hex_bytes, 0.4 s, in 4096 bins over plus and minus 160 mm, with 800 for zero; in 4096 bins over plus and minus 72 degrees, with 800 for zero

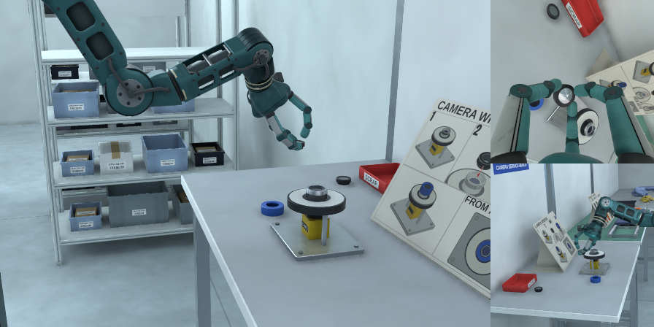R 122 312 1240, 61 79 7, 49 -31 -82, 29, tips 0 -28 152, 11 6 146, -25 14 151. Base. Camera 481, 0 29 96, 100 0 0

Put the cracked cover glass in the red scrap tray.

8227B27FD8038017F9E6C800800800800800800800800800800800800
